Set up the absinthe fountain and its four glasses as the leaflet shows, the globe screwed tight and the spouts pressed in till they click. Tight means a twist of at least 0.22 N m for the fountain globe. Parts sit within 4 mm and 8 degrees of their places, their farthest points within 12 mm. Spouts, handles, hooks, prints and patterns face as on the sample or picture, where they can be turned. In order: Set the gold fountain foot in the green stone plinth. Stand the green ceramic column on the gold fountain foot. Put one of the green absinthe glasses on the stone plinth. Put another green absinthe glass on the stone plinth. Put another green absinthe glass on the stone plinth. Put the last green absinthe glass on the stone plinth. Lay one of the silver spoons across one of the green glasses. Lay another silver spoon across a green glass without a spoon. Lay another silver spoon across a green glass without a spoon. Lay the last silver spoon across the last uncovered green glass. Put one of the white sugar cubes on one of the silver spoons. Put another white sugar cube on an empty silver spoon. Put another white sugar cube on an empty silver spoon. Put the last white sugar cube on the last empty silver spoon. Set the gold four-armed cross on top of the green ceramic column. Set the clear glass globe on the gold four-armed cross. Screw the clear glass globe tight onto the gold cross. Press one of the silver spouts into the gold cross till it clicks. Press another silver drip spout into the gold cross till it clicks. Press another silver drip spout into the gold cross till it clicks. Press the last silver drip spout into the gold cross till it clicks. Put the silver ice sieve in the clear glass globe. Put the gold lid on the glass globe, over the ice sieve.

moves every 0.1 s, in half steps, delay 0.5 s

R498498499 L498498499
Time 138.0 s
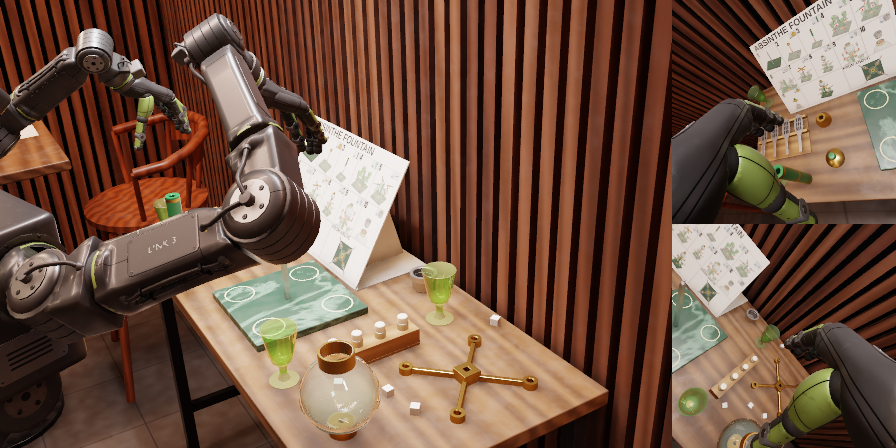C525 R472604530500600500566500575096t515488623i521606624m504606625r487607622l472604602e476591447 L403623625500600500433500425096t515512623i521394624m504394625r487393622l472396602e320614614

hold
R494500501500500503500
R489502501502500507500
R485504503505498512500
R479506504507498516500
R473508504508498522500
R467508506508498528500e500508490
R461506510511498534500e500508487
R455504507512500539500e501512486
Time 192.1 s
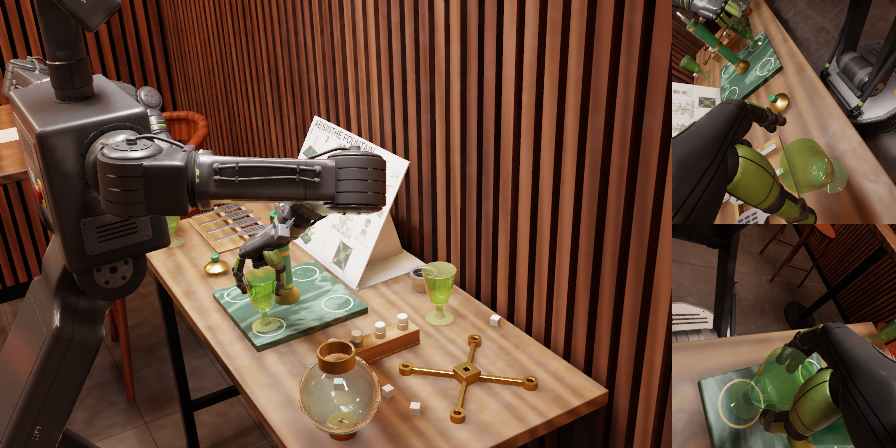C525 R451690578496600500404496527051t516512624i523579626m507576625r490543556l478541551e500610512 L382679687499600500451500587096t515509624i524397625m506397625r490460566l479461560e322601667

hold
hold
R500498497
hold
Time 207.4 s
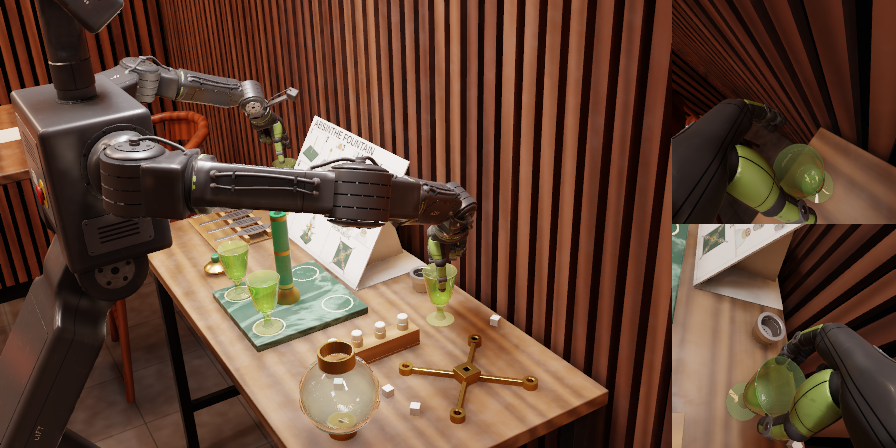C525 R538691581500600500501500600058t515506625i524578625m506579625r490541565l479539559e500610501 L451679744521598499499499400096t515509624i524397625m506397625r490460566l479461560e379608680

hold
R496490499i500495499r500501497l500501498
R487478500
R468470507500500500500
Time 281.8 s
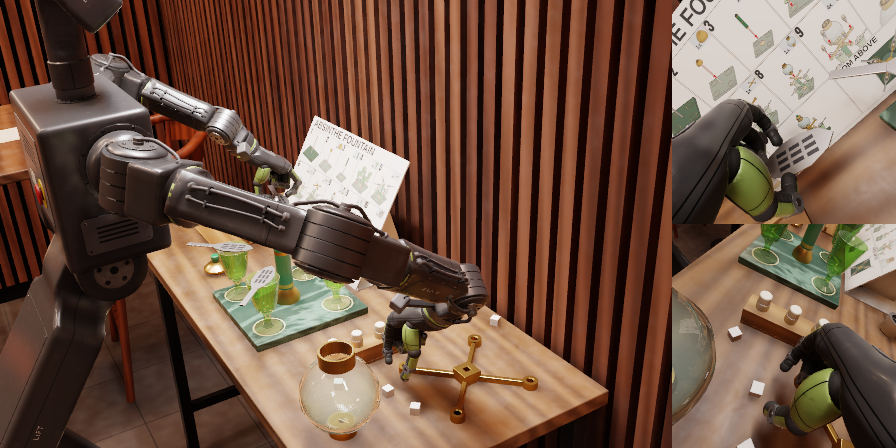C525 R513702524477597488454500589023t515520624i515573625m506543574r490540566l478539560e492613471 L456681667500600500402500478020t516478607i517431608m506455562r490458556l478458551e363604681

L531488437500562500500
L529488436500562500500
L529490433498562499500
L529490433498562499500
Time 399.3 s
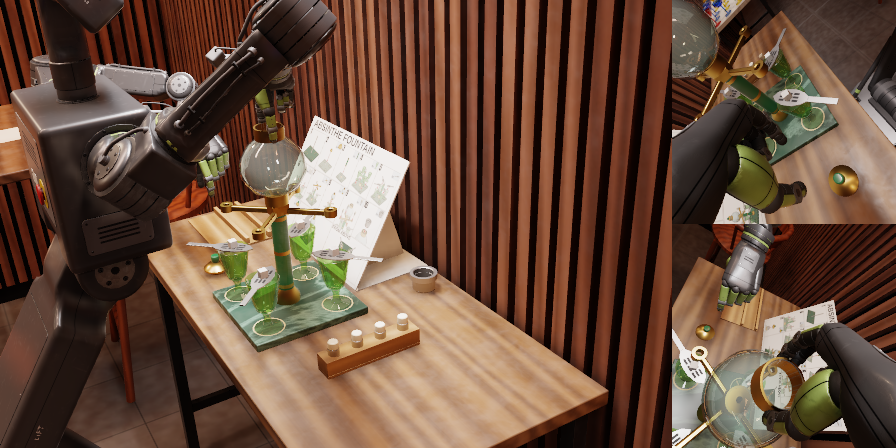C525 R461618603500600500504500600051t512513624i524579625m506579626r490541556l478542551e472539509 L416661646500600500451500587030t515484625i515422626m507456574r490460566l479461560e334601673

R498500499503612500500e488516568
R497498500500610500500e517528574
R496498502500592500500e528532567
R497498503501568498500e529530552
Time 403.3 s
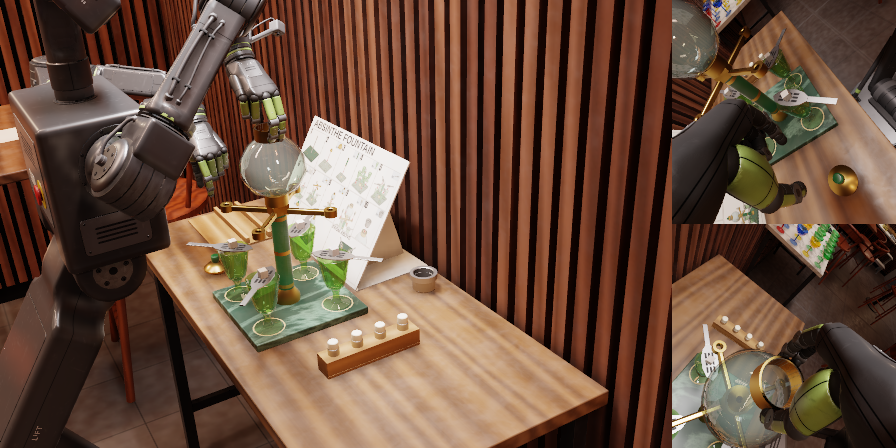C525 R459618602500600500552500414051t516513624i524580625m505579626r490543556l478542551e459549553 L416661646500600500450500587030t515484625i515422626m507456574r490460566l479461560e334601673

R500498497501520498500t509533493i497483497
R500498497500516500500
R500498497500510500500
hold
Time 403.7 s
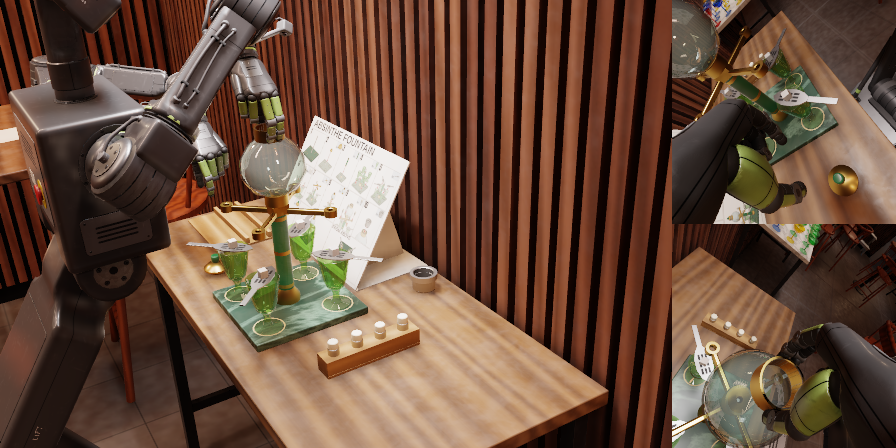C525 R460618602499600500538500408051t513514624i525580625m507579626r490543556l478542551e461551555 L416661646500600500450500587030t515484625i515422626m507456574r490460566l479461560e334601673

hold
R503498497
hold
hold
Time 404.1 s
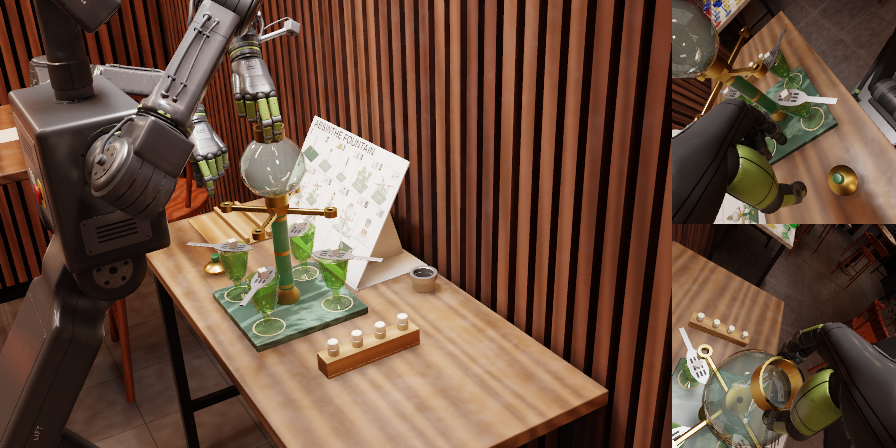C525 R460618602500600500527500404051t513513624i524580625m507579626r490543556l478542551e455548555 L416661646500600500450500587030t515484625i515422626m507456574r490460566l479461560e334601673

hold
R500498497500500500500
hold
hold
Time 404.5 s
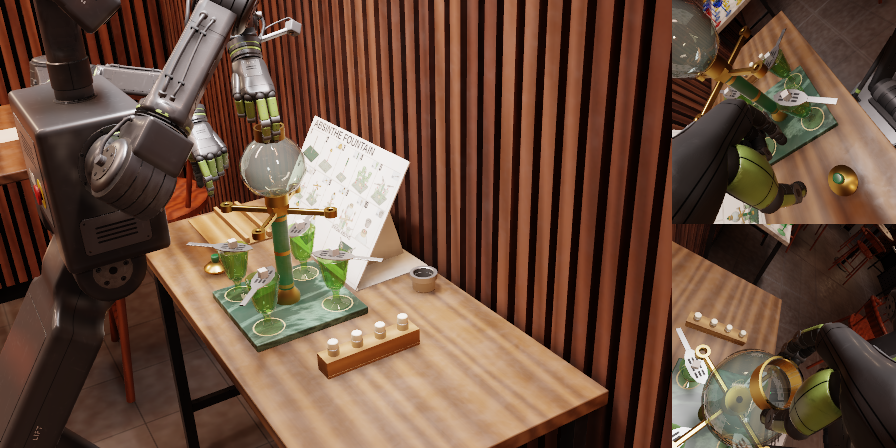C525 R459618602500600500526500403051t515513624i524580625m506579625r490543556l478542551e455548555 L416661646500600500450500587030t515484625i515422626m507456574r490460566l479461560e334601673

hold
R503498497501498498500t503521497i498489499m500490498
R503498497501496498500t500504500i500498500m500498500
R504498498498490499500t500498500i500502500m500502500e504504501
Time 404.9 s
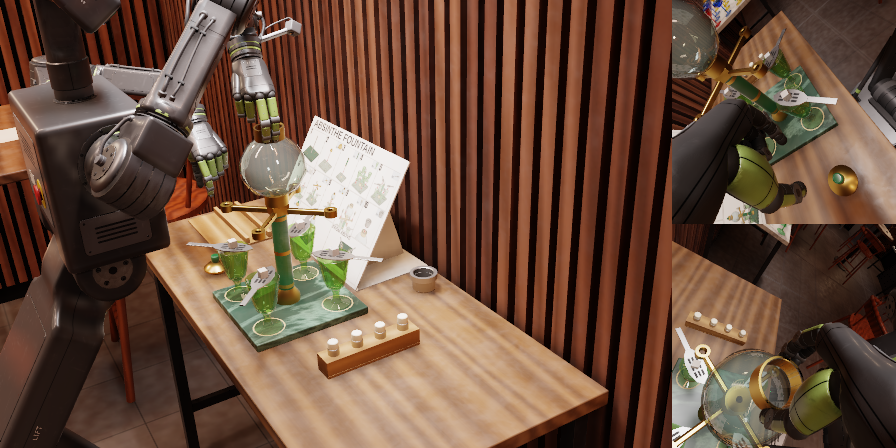C525 R459618602500600500526500403051t517513625i524580625m506578625r490543556l478542551e455548555 L416661646500600500450500587030t515484625i515422626m507456574r490460566l479461560e334601673

R503498500498484499500t500497500i500504500m500504500
R503500500500468500500t500492500i500508500m500508500r500499501l500499501e519510495
R501500498500450500500t500492500i500509500m500510500r500499502e537518489
R500500497497428500500t499495500i500504500m500506500r500498506l500498505e558532486
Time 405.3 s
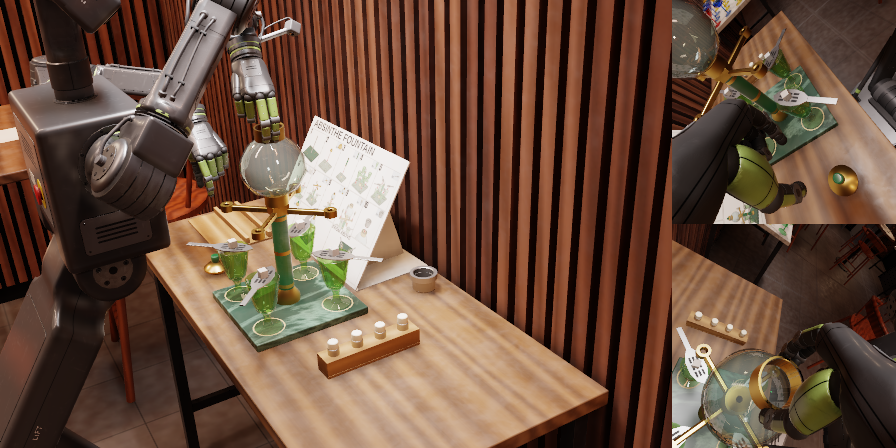C525 R459618602500600500527500404052t516512625i523580626m506579626r490543556l478542551e455547555 L416661646500600500450500587030t515484625i515422626m507456574r490460566l479461560e334601673

R498498496498412499500t499500500m500502500r500499504l501499504e563534479
R500500497500406500500i500498500r500497505l501498504
R501500498500402500500m500499500r500498504l501499504
R498498499500402500500e526486449
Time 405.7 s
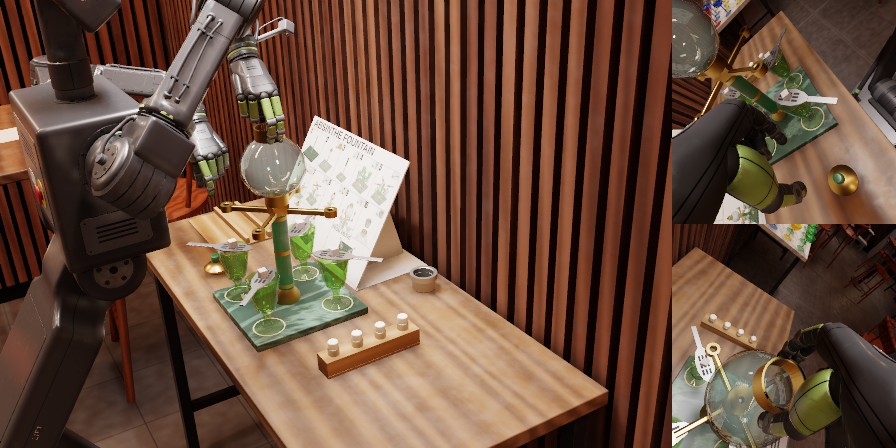C525 R460618603500600500549500413067t516505625i524588626m506587626r490542556l478541552e460550553 L416661646500600500450500587030t515484625i515422626m507456574r490460566l479461560e334601673

R497498497500402500500t500501500
R498498496498404499500r500501501
R500500497498404499500r500501501l500500501
R500498497499402502500r500501501
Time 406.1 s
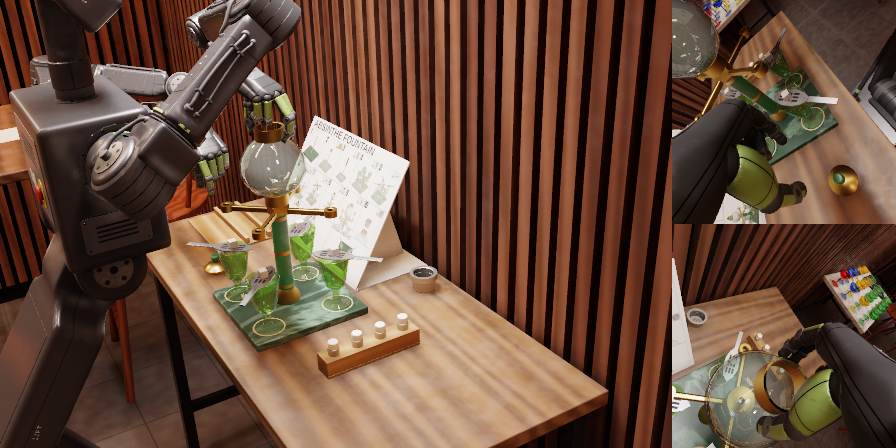C525 R461618603500600500593500464068t515505625i524588626m506589626r490539563l479539557e471553546 L416661646500600500450500587030t515484625i515422626m507456574r490460566l479461560e334601673

R498498496499408502500r500501501
R498498496500442500500
hold
hold
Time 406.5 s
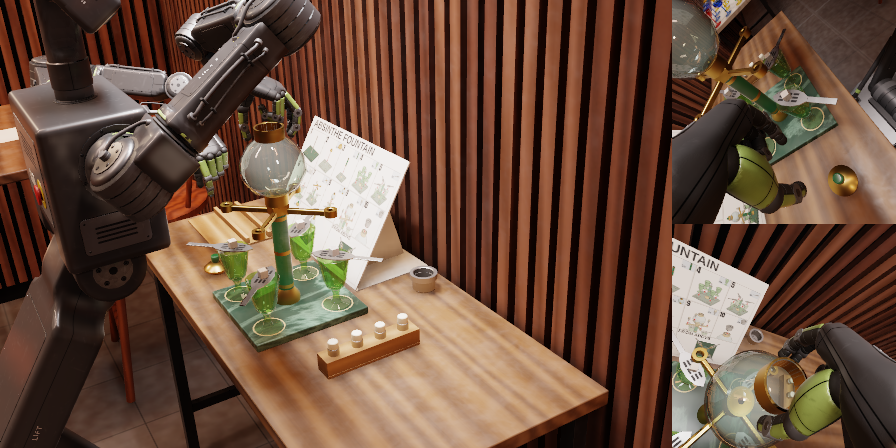C525 R460618603500600500590500543067t515506625i524588626m506588626r490540565l479539559e480554533 L416661646500600500450500587030t515484625i515422626m507456574r490460566l479461560e334601673

hold
hold
hold
R504500493
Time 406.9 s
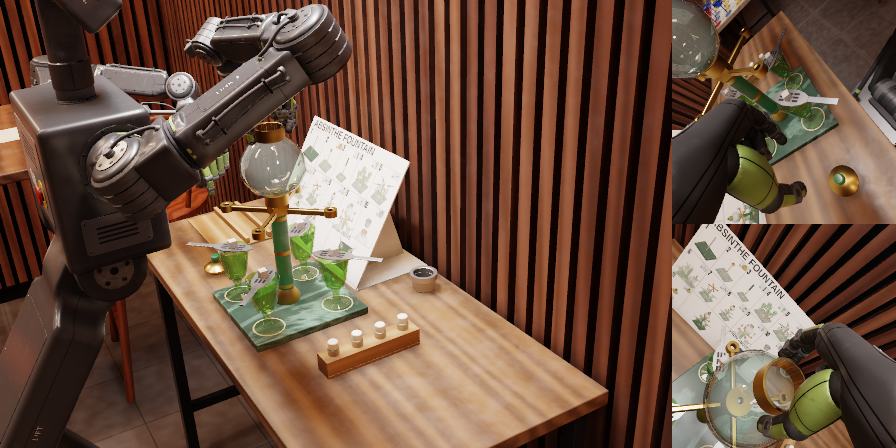C525 R460618603500600500570500572067t515506625i524588626m506588626r490540566l479539560e488560523 L416661646500600500451500587030t515484625i515422626m507456574r490460566l479461560e334601673

R505500494
hold
hold
Rm500499500
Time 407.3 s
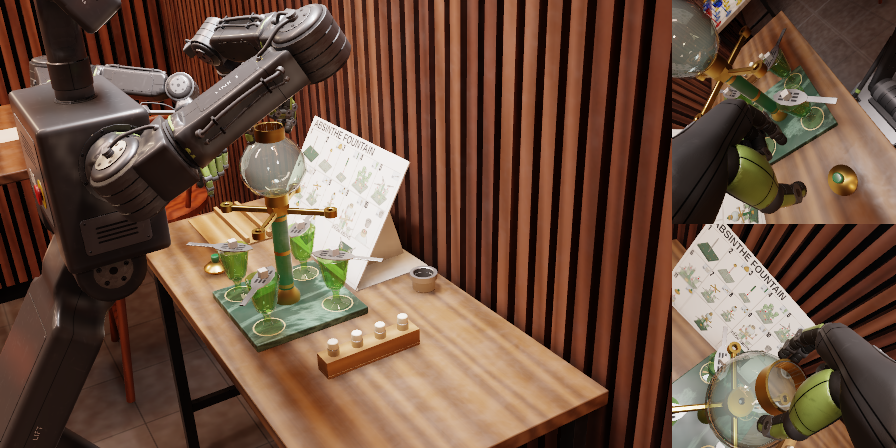C525 R460618603500600500570500571067t515506625i524588626m506588626r490540566l479539560e488560523 L416661646500600500450500587030t515484625i515422626m507456574r490460566l479461560e334601673

Rt500504500i500496500m500495500
hold
R500498497500502500500i500496500m500495500
R500498497500504500500t500503500i500495500m500494500
R498498496501510498500t500504500
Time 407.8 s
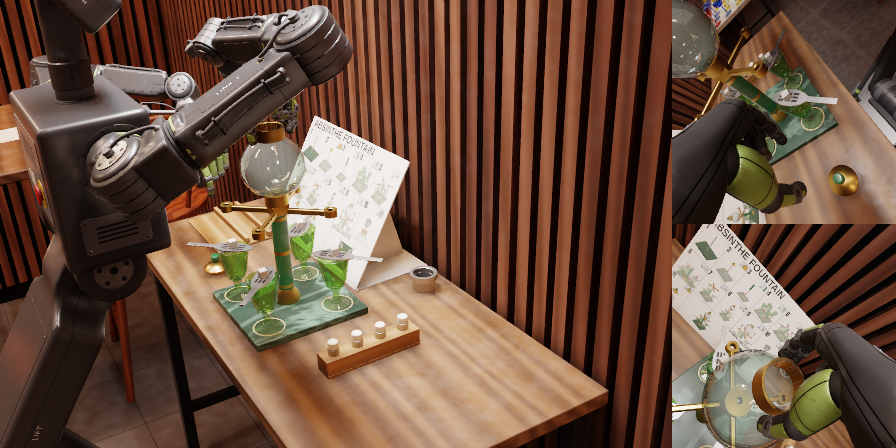C525 R461618603500600500570500571067t515506625i524588626m506588626r490540566l479539560e488561522 L416661646500600500450500587030t515484625i515422626m507456574r490460566l479461560e334601673

R498498496501516498500t500499500i500495500m500494500
R500498497500532500500i500495500m500494500
R500498497500546500500t500500499i500500499m500499499
R498498496500550500500t500513499i499495499m500494498r500500499l500501499
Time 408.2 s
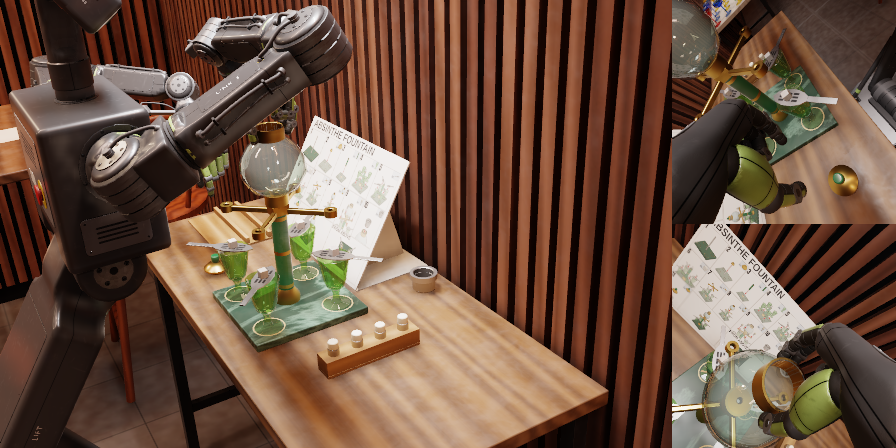C525 R461618603500600500571500570058t515509625i524583626m506582626r490540566l479539560e488560523 L416661646500600500450500587030t515484625i515422626m507456574r490460566l479461560e334601673

R498498496502550501500t501526496i499490498m500489496r500500497l501500497e470480540
R500498497501550498500t503533494i499485498m500484495
R501498496501550498500t506531494r500500497l501501497
R501496496500550500500t507533493i498484497m499481495r500500497l501500497
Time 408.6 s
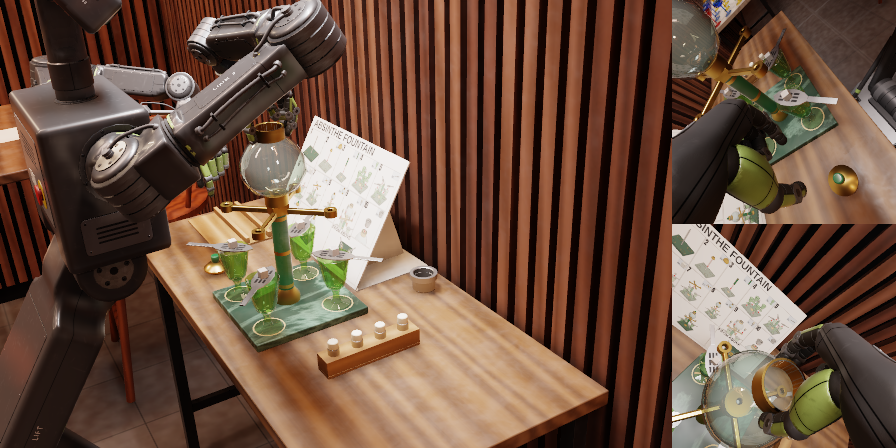C525 R461618603500600500585500553055t515508625i524579625m506578626r490540566l479539560e485558528 L416661646500600500450500587030t515484625i515422626m507456574r490460566l479461560e334601673

R501498498500548500500t508533493
R500498497500536500500t509533493r500500497l500500498e474490525
R498498496500494500500t511534493r499500497l500500498e501500498
hold
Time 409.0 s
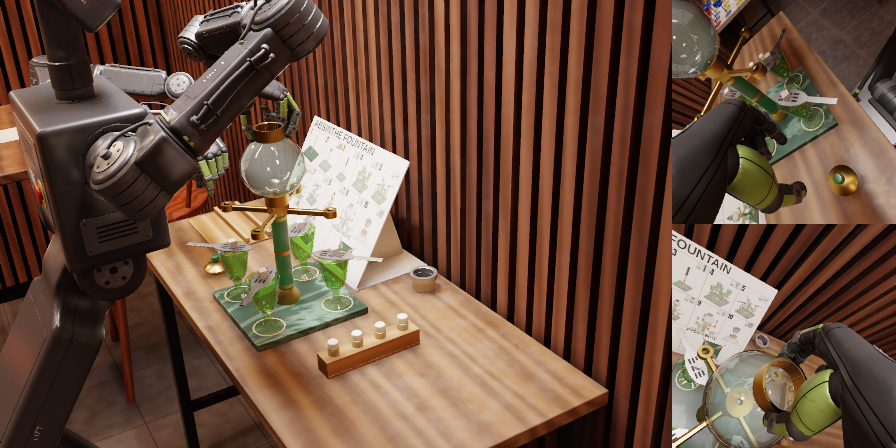C525 R461618603501600500598499519050t511512624i525577625m507578625r490540563l479539557e479554536 L416661646500600500450500587030t515484625i515422626m507456574r490460566l479461560e334601673

Rt511533493r500501498l500501498
hold
R498498499
Rm499483495r499501499l500501499
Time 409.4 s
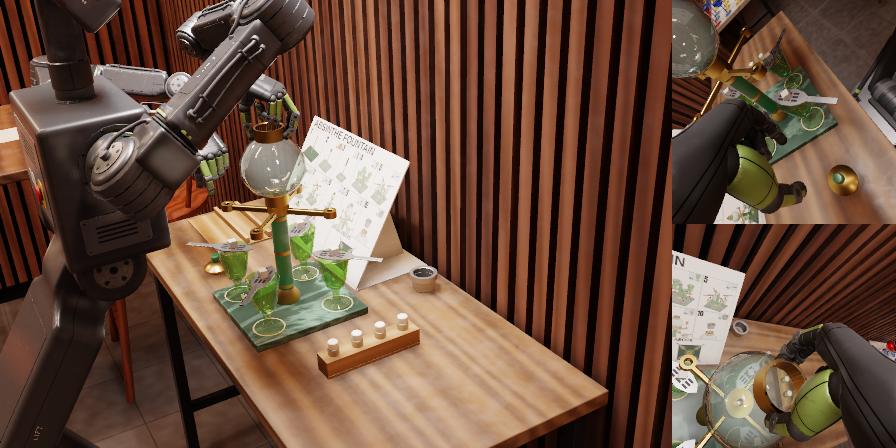C525 R461618603501600499600499500050t511512624i524577625m506578625r490540559l479539554e476553540 L416661646500600500450500587030t515484625i515422626m507456574r490460566l479461560e334601673

R498498499502510501500
R498498499502520501500
R500498497500524500500r500501499l500501499e480488515
R500498497500522500500t511534492e470476512
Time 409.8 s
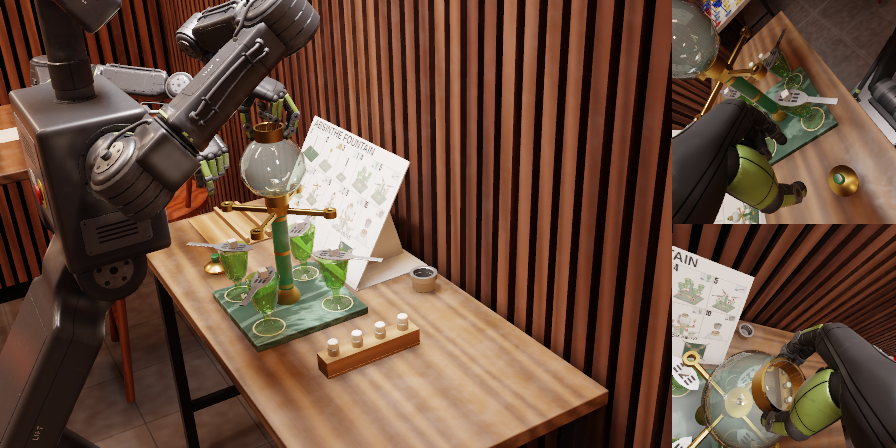C525 R461618602501600500600499504050t514511624i524577625m506577625r491541557l479540552e477554539 L416661646500600500451500587030t515484625i515422626m507456574r490460566l479461560e334601673

R500498497501516498500
hold
R500498497502504501500t513534493i497484497r500501500
R500498497500500500500
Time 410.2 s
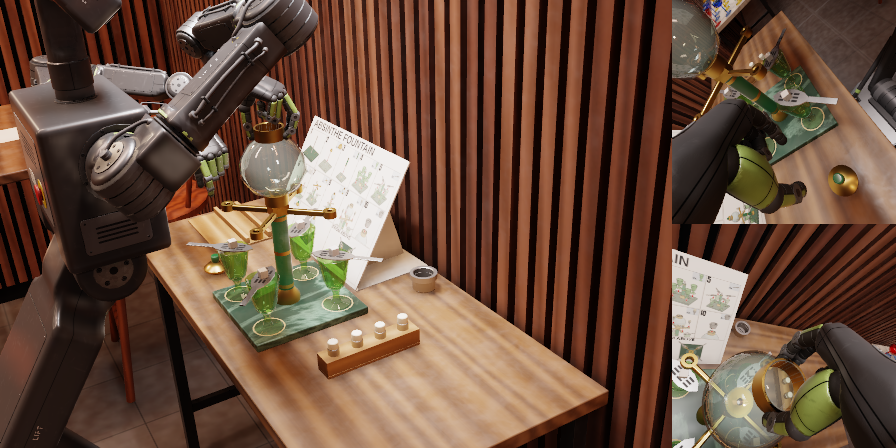C525 R461618603500600500600500494050t512511624i524576625m506577625r490542557l478541551e475553541 L416661646500600500450500587030t515484625i515422626m507456574r490460566l479461560e334601673

hold
Rt514534492
hold
hold
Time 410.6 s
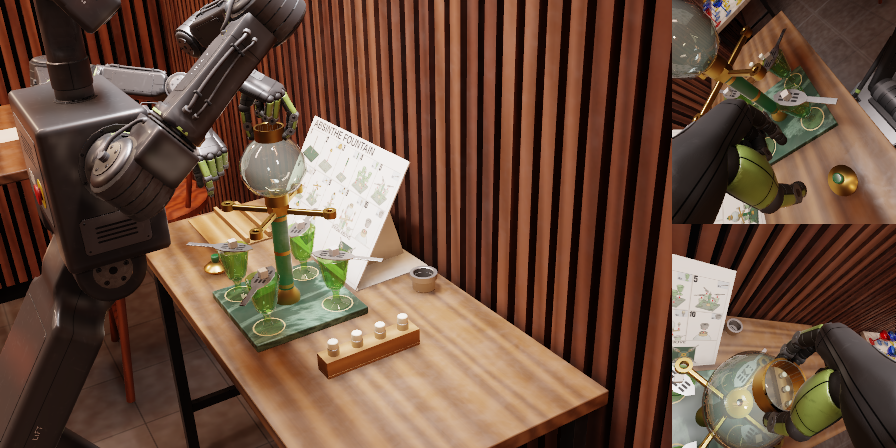C525 R461618602501600500599499489050t511512624i525576625m506577625r490543556l478542551e472551542 L416661646500600500450500587030t515484625i515422626m507456574r490460566l479461560e334601673

Rt512529494i498486497m499485496
Rt505512499i499494499m500494499
Rt500499500i500501500m500501500
R500494497t500497500i500503500m500503500
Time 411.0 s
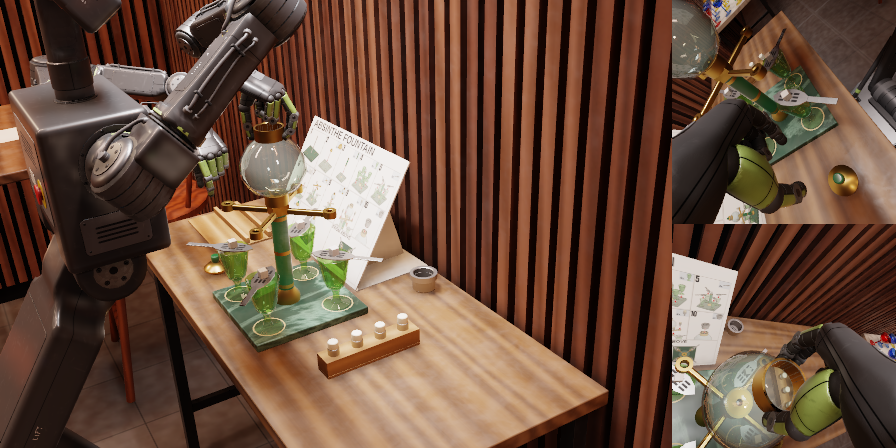C525 R461618602501600499600499490050t512512624i524577625m506577625r490543556l478542550e472551542 L416661646500600500450500587030t515484625i515422626m507456574r490460566l479461560e334601673

R500482497t501496500i500505500m500505500
R500470497t502490500i500513500m500513500r500498503l500499503
R498466496t503491500i499511500m500510500r500497504
R497466495t502496500i499507500r500498506l501498506
R498478496t501501500l500499503
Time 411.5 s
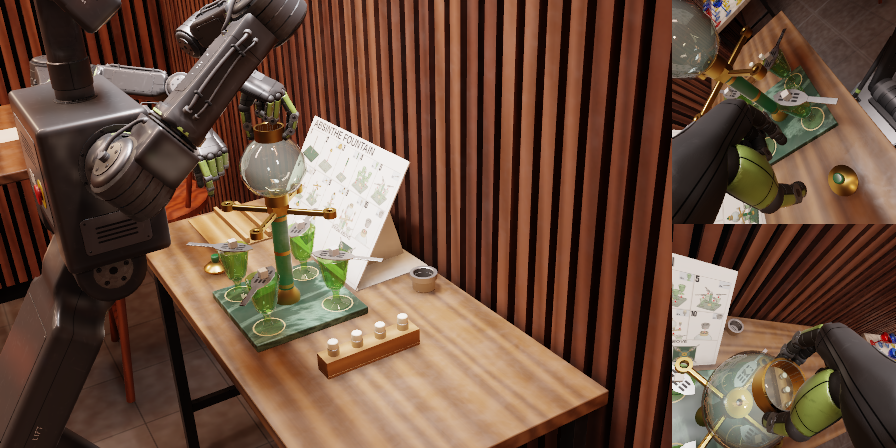C525 R461618602501600500599499489054t511509624i524578625m506579626r490543556l478542550e472550542 L416661646500600500450500587030t515484625i515422626m507456574r490460566l479461560e334601673

Rt501503500r500500503l501498504
Rr500500502l501499503
Rr500500502
Rt500501500r500500502l500500502
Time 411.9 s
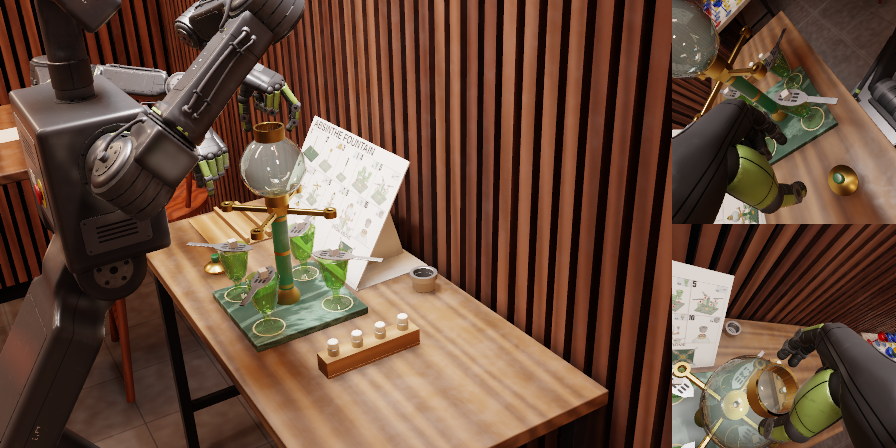C525 R461613603501600500599499489074t514501624i524590625m506590626r490541559l478541553e471548540 L416661646500600500450500587030t515484625i515422626m507456574r490460566l479461560e334601673

Rr500500502
R497498497
hold
hold
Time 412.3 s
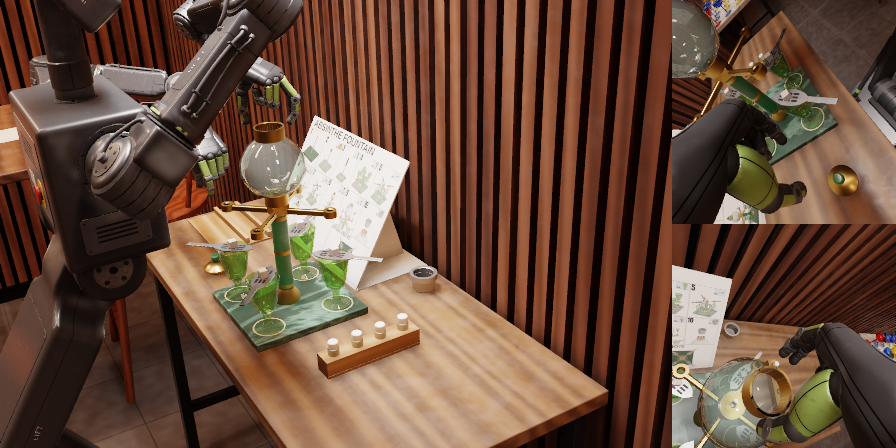C525 R461611603501600500599499489072t515503624i524590625m506590626r490540563l479539558e471548540 L416661646500600500450500587030t515484625i515422626m507456574r490460566l479461560e334601673

hold
Rm500499499
Rt500496501i498504501m499487497
Rt500491500i495510500m499466482
Rt500487499i493513498m500459463
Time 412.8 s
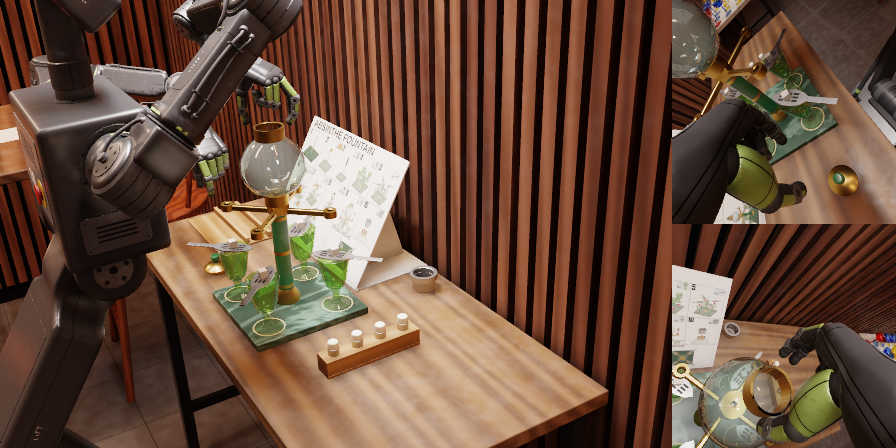C525 R461611603501600500599499489072t515504624i524590625m506590626r490540566l478539559e471548540 L416661646500600500450500587030t515484625i515422626m507456574r490460566l479461560e334601673

Rt500488498i494511497m501468458
Ri496506498m501486470
hold
Rm500499494
Rm500500496
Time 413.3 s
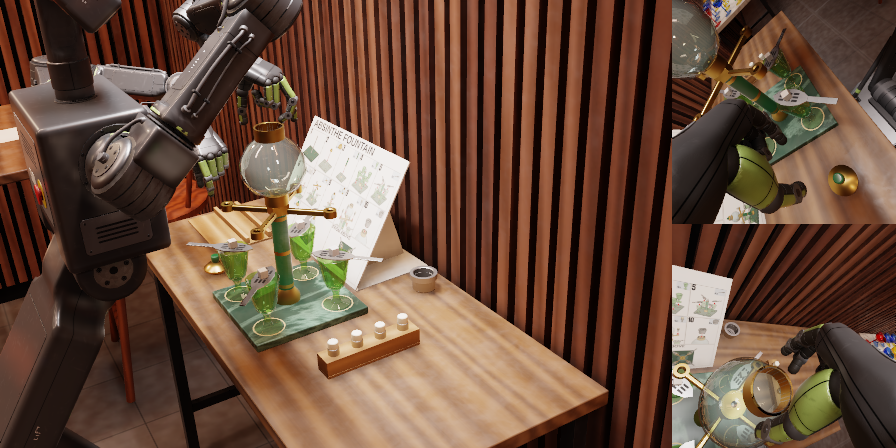C525 R461611603501600500599499489068t515496624i519600625m505557608r490540566l478539559e471548540 L416661646500600500450500587030t515484625i515422626m507456574r490460566l479461560e334601673

hold
hold
hold
hold
